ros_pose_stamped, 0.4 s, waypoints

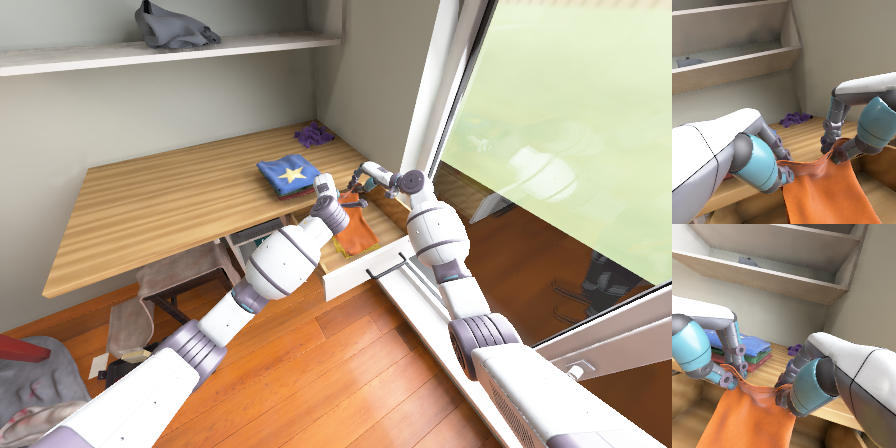R 934 -68 827, 27 57 -78, 75 38 54, 0, tips 21 47 153, 30 64 155, 6 61 154. L 889 20 827, 61 -10 -79, -75 -39 -53, 0, tips 22 -45 154, 32 -62 155, 5 -57 153. Base. Head 0 46. Camera 228 0 1352, 69 0 -72, 0 -100 0
right_pose: {position: {x: 0.9343, y: -0.0681, z: 0.8274}, orientation: {x: -0.448, y: -0.829, z: -0.335, w: 0.015}}
right_gripper: {position: 0.0000}
right_thumb: {thumb_x: 0.0213, thumb_y: 0.0474, thumb_z: 0.1534}
right_index: {index_x: 0.0302, index_y: 0.0636, index_z: 0.1552}
right_middle: {middle_x: 0.0062, middle_y: 0.0610, middle_z: 0.1536}
left_pose: {position: {x: 0.8892, y: 0.0195, z: 0.8274}, orientation: {x: -0.780, y: 0.535, z: -0.295, w: 0.138}}
left_gripper: {position: 0.0000}
left_thumb: {thumb_x: 0.0223, thumb_y: -0.0454, thumb_z: 0.1538}
left_index: {index_x: 0.0318, index_y: -0.0621, index_z: 0.1547}
left_middle: {middle_x: 0.0055, middle_y: -0.0569, middle_z: 0.1526}
base: {forward: 0.0000, left: 0.0000, turn_left: 0.000}
head: {pan: 0.000, tilt: 0.804}

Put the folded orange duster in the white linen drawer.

right_pose: {position: {x: 0.8567, y: -0.1119, z: 0.7472}, orientation: {x: -0.478, y: -0.850, z: -0.191, w: 0.112}}
right_gripper: {position: 0.0002}
right_thumb: {thumb_x: 0.0251, thumb_y: 0.0778, thumb_z: 0.1408}
right_index: {index_x: 0.0280, index_y: 0.0407, index_z: 0.1451}
right_middle: {middle_x: 0.0068, middle_y: 0.0530, middle_z: 0.1493}
left_pose: {position: {x: 0.8101, y: -0.0266, z: 0.7471}, orientation: {x: -0.830, y: 0.515, z: -0.212, w: -0.003}}
left_thumb: {thumb_x: 0.0250, thumb_y: -0.0764, thumb_z: 0.1411}
left_index: {index_x: 0.0280, index_y: -0.0413, index_z: 0.1450}
left_middle: {middle_x: 0.0066, middle_y: -0.0506, middle_z: 0.1490}
head: {pan: 0.001, tilt: 0.804}
